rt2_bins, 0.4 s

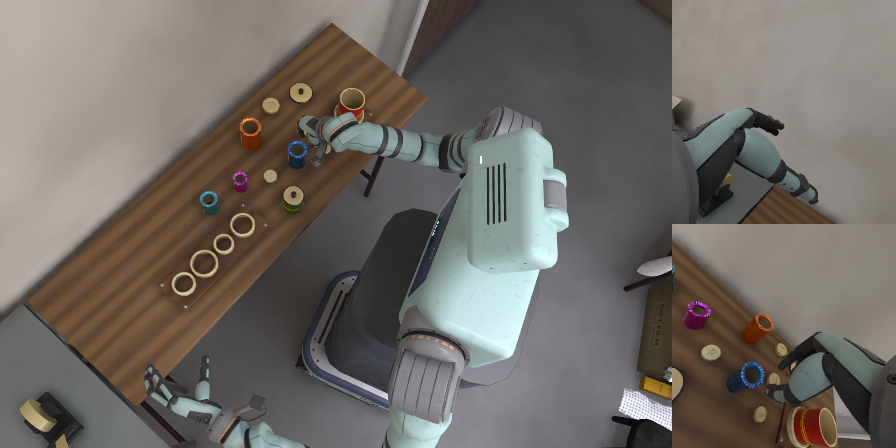R 414 -248 167, 0 -1 -100, 90 -44 1, 15, tips 13 20 104, 13 58 106, 6 37 63. L 401 369 381, 67 -68 -28, -73 -57 -37, 81, tips 13 10 103, 18 -89 104, 3 -89 105. Base. Camera 202 380 1448, 4 -33 -94, -91 -40 10

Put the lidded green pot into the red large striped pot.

0 116 196 105 128 129 184 209 128 129 128 128 128 128 128 128 128 128 128 128 128 128 128 0 128 128 128 128 128 128 128 128 128 128 128 128
